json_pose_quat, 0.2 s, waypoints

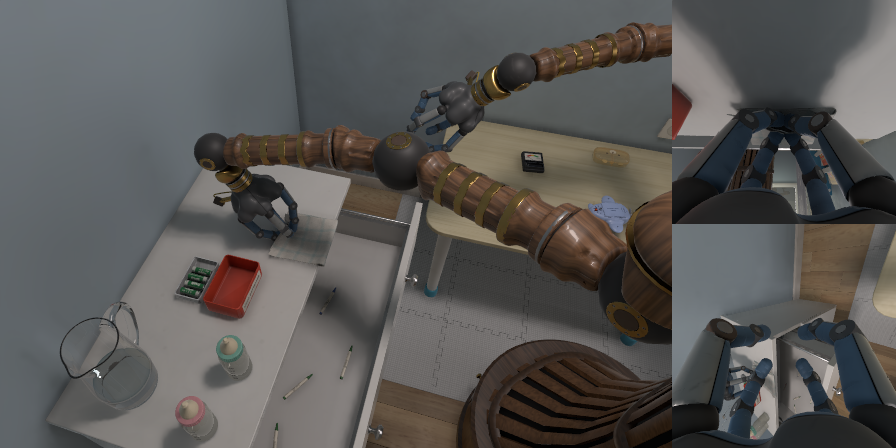R 750 114 324, 46 47 -76, -88 11 -46, 60, tips 0 -40 179, 40 0 179, 0 40 179, -40 0 179. L 705 541 219, -32 -37 -87, 94 -1 -34, 2, tips 0 11 179, 13 2 178, -1 -10 177, -14 -2 179. Camera -5 758 1209, 54 -27 -80, -48 -88 -2
{"right": {"position": [0.750, 0.114, 0.324], "rotation": [0.348, -0.666, 0.660, 0.001], "gripper": 0.060, "thumb": [0.000, -0.040, 0.179], "index": [0.040, 0.000, 0.179], "middle": [0.000, 0.040, 0.179], "ring": [-0.040, 0.000, 0.179]}, "left": {"position": [0.705, 0.541, 0.219], "rotation": [0.009, 0.663, 0.705, -0.251], "gripper": 0.002, "thumb": [0.000, 0.011, 0.179], "index": [0.013, 0.002, 0.178], "middle": [-0.001, -0.010, 0.177], "ring": [-0.014, -0.002, 0.179]}}

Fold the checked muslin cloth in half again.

{"right": {"position": [0.749, 0.114, 0.324], "rotation": [0.350, -0.666, 0.658, 0.000], "gripper": 0.061, "ring": [-0.039, 0.000, 0.179]}, "left": {"position": [0.705, 0.541, 0.220], "gripper": 0.000, "thumb": [0.000, 0.003, 0.174], "index": [0.002, 0.000, 0.171], "middle": [0.000, 0.000, 0.171], "ring": [0.000, 0.000, 0.171]}}
